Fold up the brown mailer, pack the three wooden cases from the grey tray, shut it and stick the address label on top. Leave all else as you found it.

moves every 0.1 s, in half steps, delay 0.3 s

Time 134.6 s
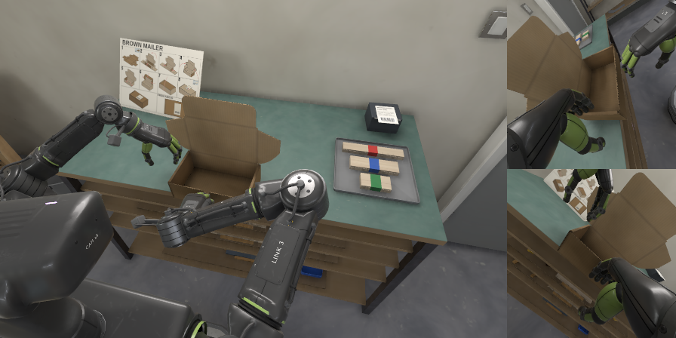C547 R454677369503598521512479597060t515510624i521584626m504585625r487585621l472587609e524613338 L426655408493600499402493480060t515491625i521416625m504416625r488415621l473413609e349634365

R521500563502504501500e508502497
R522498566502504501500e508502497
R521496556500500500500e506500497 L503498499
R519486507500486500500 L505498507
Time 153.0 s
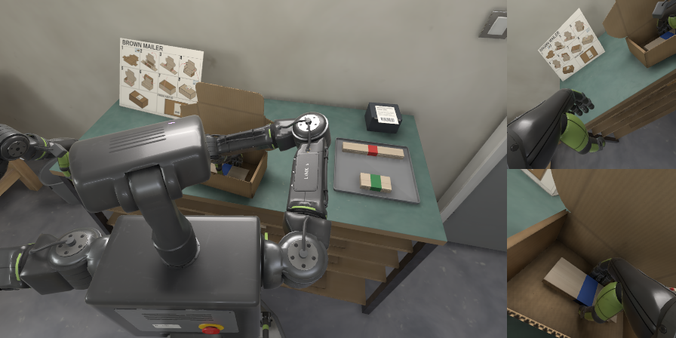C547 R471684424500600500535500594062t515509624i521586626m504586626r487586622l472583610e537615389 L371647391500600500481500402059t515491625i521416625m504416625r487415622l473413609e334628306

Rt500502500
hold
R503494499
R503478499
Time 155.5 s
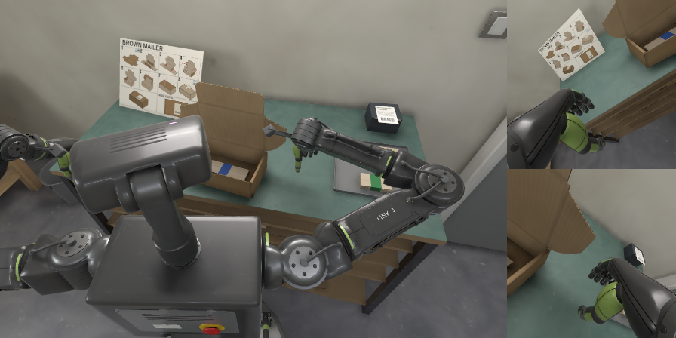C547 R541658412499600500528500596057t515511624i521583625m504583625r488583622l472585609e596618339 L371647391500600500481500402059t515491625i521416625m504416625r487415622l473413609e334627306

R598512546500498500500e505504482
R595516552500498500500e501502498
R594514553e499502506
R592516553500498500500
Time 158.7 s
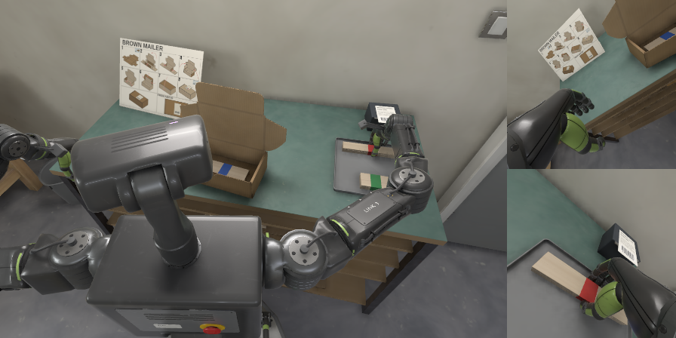C547 R614684451500600500522500598037t515520625i521571626m504571626r487571622l472571609e590629355 L371647391499600500481500402059t515491625i521416625m504416625r487415622l473413609e334627306

Rt503541483m501489496
Rt503542482i500474492m501486496r501493498l500497500
hold
Rt502542482
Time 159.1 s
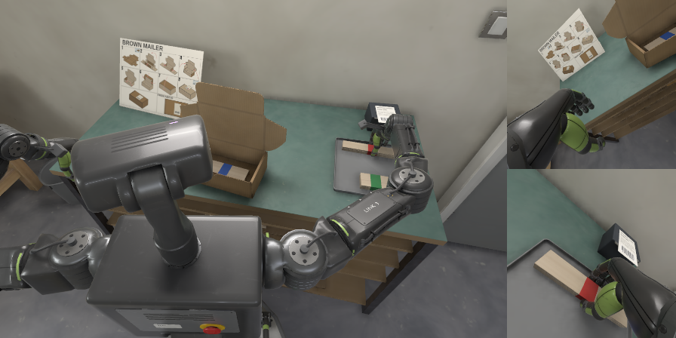C547 R614684451500600500522500598034t516522624i521571625m504571625r487570622l472569609e590629355 L371647391499600500481500402059t515491625i521416625m504416625r487415622l473413609e334627306

Rm500486495
hold
hold
hold
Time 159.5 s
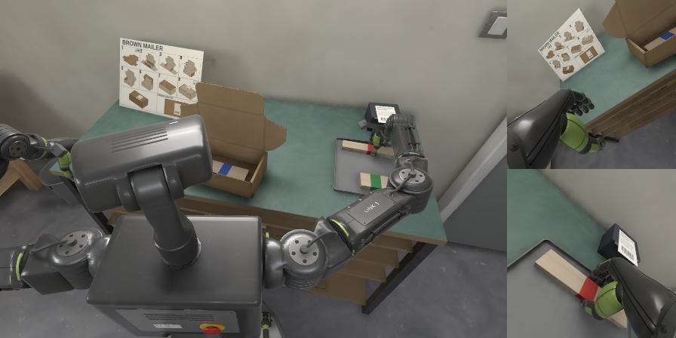C547 R614684451500600500522500598033t517523624i522571626m504571626r487570622l472566609e590629355 L371647391499600500481500402059t515491625i521416625m504416625r487415622l473413609e334627306

R501496498
R501484498
R500464500
R497434501
R497422501t501542481r501494498
R498448499
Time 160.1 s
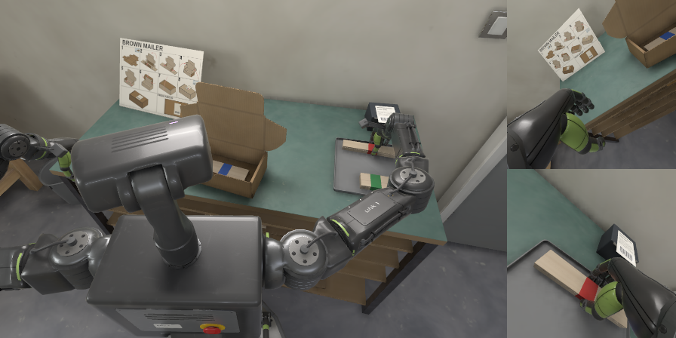C547 R614682451500600500522500598033t517522624i522571626m504571625r487570622l472566609e590628354 L371647391499600500481500402059t515491625i521416625m504416625r487415622l473413609e334627306

hold
hold
hold
hold
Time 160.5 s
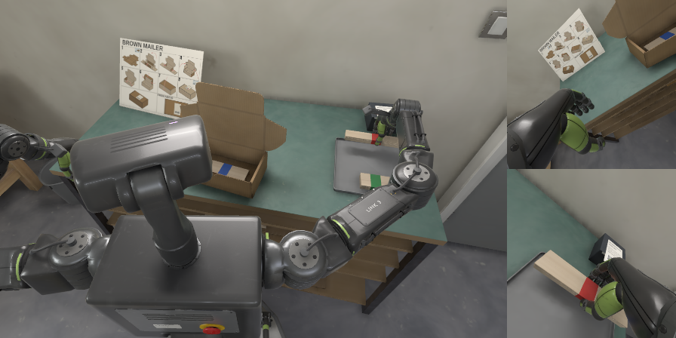C547 R614670451500600500522500598033t517523624i522571626m504571625r488570622l472566609e590624354 L371647391500600500481500402059t515491625i521416625m504416625r487415622l473413609e334627306

Rt500542482i498474491r500494499
R499498497
hold
Rt501540483i500475492m501487495
Rt501539484i500476492
Rt500538485m501487496
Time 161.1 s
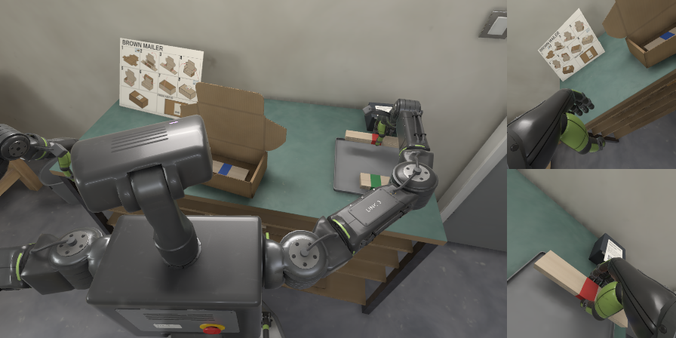C547 R614670451500600500522500598033t516523624i521571626m503571626r487571622l472566609e590624354 L371647391499600500481500402059t515491625i521416625m504416625r487415622l473413609e334627306

R490494493i499477493m501488496
R459488474500502500500
R431480455t500537486
R418476446500502500500e528490433
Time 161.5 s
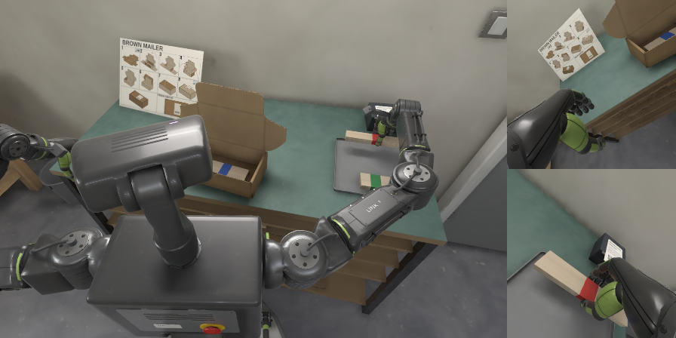C547 R614670451500600500522500598034t515522624i521571626m504571625r487571622l472566609e590624354 L371647391499600500481500402059t515491625i521416625m504416625r487415622l473413609e334627306

R412474443500504500500e522492441
R411474445499504502500e516498452
R413476446499504502500
R413476446
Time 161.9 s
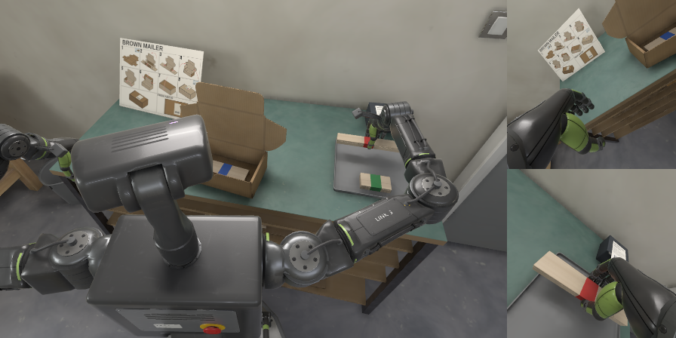C547 R599666441501600500523500597034t515522624i521571626m504571626r487571622l472566609e597622339 L371646391500600500481500402059t515491625i521416625m504416625r487415622l473413609e334627306

R411476445499502502500
R411474445497504501500
R412474448497504501500
R410478451
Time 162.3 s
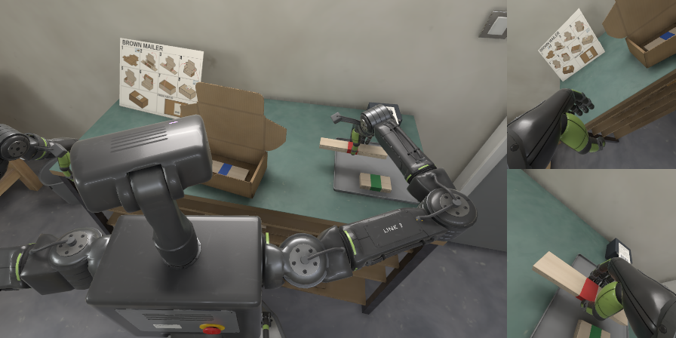C547 R582662430501600501526499597034t514522624i521571625m504571626r487571622l472566609e599623333 L371646391500600500481500402059t515491625i521416625m504416625r487415622l473413609e334627306

R409482457499502502500e493478514
R404488468500504500500e488470532
R400492475498504499500t502537486i499479493
R398494479
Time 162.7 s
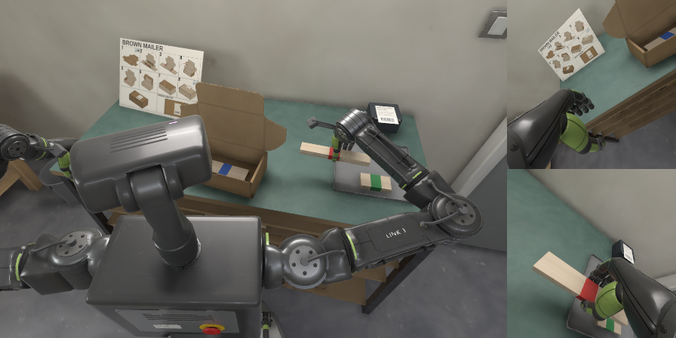C547 R563657418500600501528499596034t514522624i521571625m504571626r487571622l472566609e599623331 L371647391499600500481500402059t515491625i521416625m504416625r487415622l473413609e334627306

R398494479499502502500
R399496477t503541483i500476492m500487495r501493498
R399494481500502500500t503542482i500475492m500486495e448450574
R399496495498504499500t503543482
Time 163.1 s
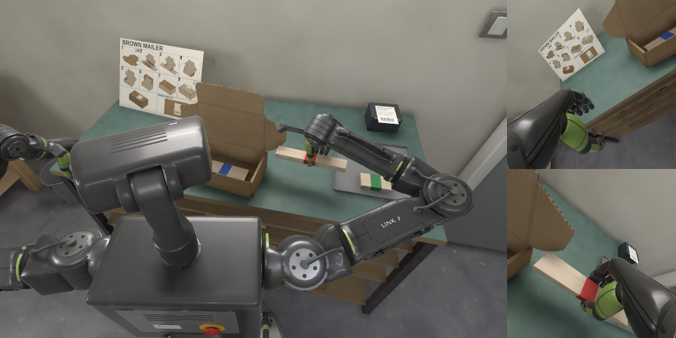C547 R538655410500600500530500595034t515522624i520571625m504571626r487571622l472566609e593614344 L371647391500600500481500402059t515491625i521416625m504416625r487415622l473413609e334628306

R403498513
R404500529499502502500
R407500540t503541483i499476492m501487495e414472570
R406500541500502500500t503540484i499477493m501487496r500494498
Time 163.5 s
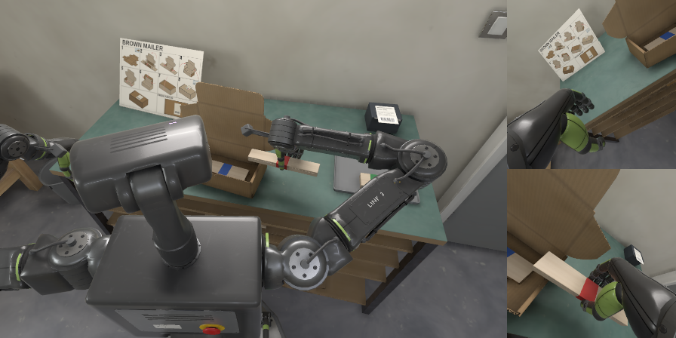C547 R519655407501600500532500595034t515522624i521571625m504571625r488571622l472566609e583606357 L371646391500600500481500402059t515491625i521416625m504416625r487415622l473413609e334627306

R406500541
R406502541502502501500t503542482i499476492
R411506541
R421528535e417510538
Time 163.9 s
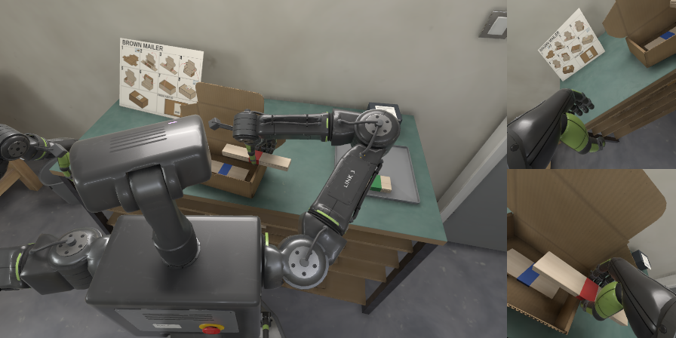C547 R494655415501600499534501594034t515522624i521571625m504571625r488571622l472566609e558599376 L371647391499600500481500402059t515491625i521416625m504416625r487415622l473413609e334627306

R439554527
R466578514
R489590503
R500576500
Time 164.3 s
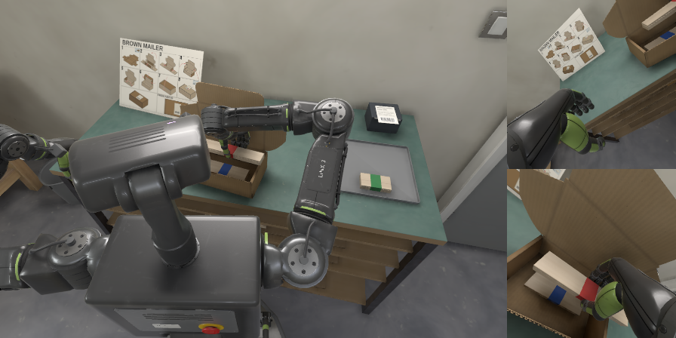C547 R477658422501600499535501594034t515522624i520571625m504571626r487571622l472566609e543600383 L371647391500600500481500402059t515491625i521416625m504416625r487415622l473413609e334627306

R503554499t502533489i500481495m500490497r501496499e491524509
R501526498t500512498i500493499m500496499r500498500
R502506496t500499500i500501500m500501500r500501500l500501500
Rt500497500i500503500m500503500r500503500l500504500
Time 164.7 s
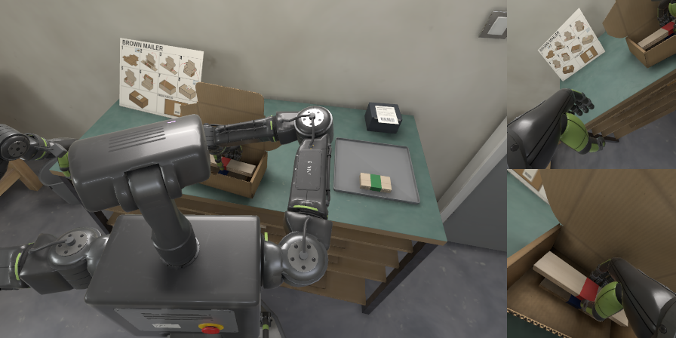C547 R472676424500600499535500594034t515522624i520571625m504571626r487571622l472566609e537610388 L371647392500600500481500402059t515491625i521416625m504416625r487415622l473413609e334627306

Rt500496500i500505500m500505500r500505500l500506500
Rt500488499i500513499m500513499r500512500l500514500
Rt500491500i500509500m500509500r500508500l501512500
Rt500495500i500504500m500505500
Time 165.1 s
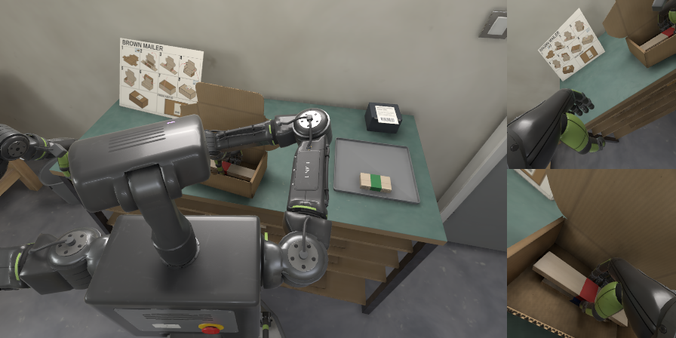C547 R471680424500600500535500594039t515519624i521573626m504573626r487573622l472569609e537611388 L371647391500600500481500402059t515491625i521416625m504416625r487415622l473413609e334627306

Rm500499500l500505500
Rt500502500
hold
hold
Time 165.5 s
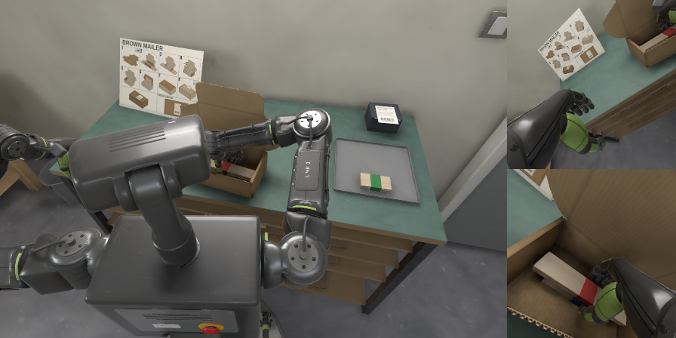C547 R472679424500600500535500594057t515510624i521582626m504583626r487582622l473581609e537611388 L371647391500600500481500402059t515491625i521416625m504416625r487415622l473413609e334627306

R503494499
R503470499
R503442499
R506416497
R515404492t500494500i500506500m500506500r500506500l500505500e514450478
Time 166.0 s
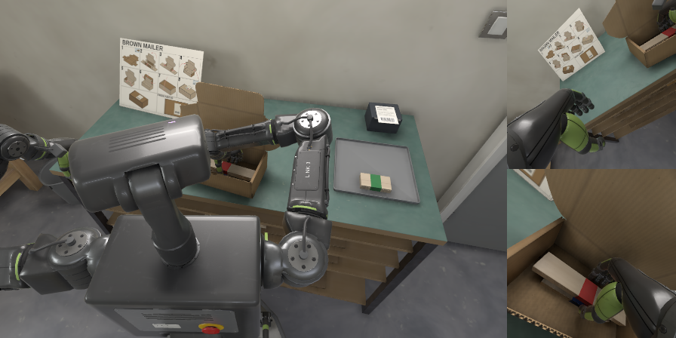C547 R472677424500600500535500594055t515512624i521581626m504582625r487582622l472584609e537610388 L371647391500600500481500402059t515491625i521416625m504416625r487415622l473413609e334627306

R545426478t500489500i500511500m500511500r500512500l501507499e543458470
R576456463e575476465
R593482456m500506500l500505498e591492459
R597496456500498500500e594502454
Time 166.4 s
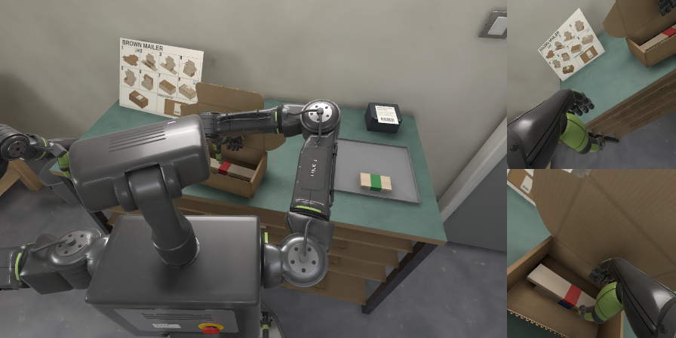C547 R474661423500600500535500594060t515509624i521584626m504584625r487585622l472588609e540603385 L371647391500600500481500402059t515491625i521416625m504416625r487415622l473413609e334627306

R596502458498496499500e593510447
R594500459498496499500e590514441
R595502460498496499500e590520432
R596500462
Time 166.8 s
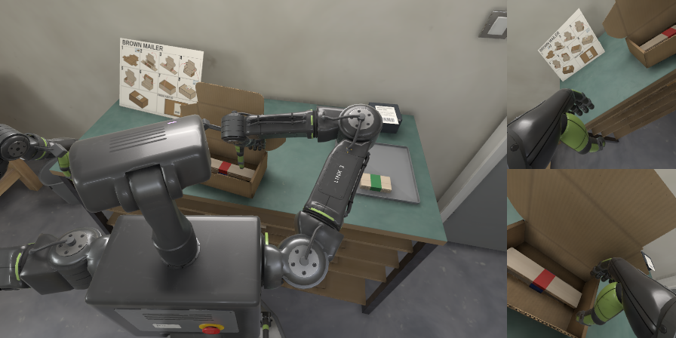C547 R497657413500600501533500594076t515501624i521592626m504593625r487594622l473592608e564601373 L371647391500600500481500402059t515491625i521416625m504416625r487415622l473413609e334627306

R599502470498496499500
R600502482
R601504492499496502500
R603504497500494500500
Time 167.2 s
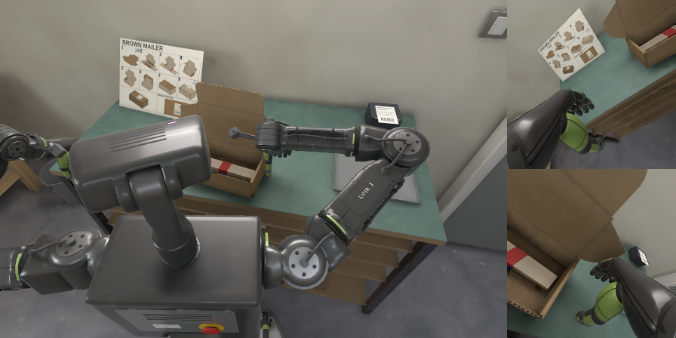C547 R518658406500600500531500595077t515501624i521592626m504593625r487594622l473592608e584607357 L371647391500600500481500402059t515491625i521416625m504416625r487415622l473413609e334627306

R603502497500496500500
R602502499500496500500
R601508501
R602512503500496500500
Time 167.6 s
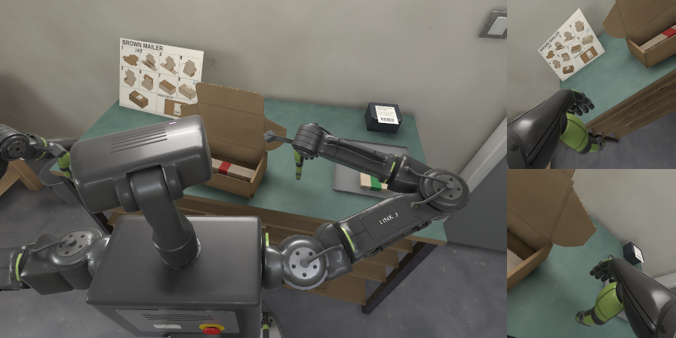C547 R538658405500600500528500596077t515501624i521592626m504593625r487594622l473592608e595616341 L371647391500600500481500402059t515491625i521416625m504416625r487415622l473413609e334627306

R601516505
R603518506500498500500
R600518507
R600518507500498500500
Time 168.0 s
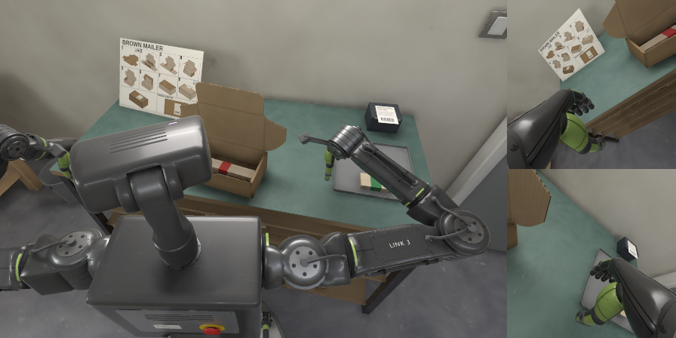C547 R561660406499600500525500597077t515501624i521592626m504593625r487594622l473592608e601626324 L371647391500600500481500402059t515491625i521416625m504416625r487415622l473413609e334627306

R600518507500496500500
R600518507
R600520507501498498500
R593518508
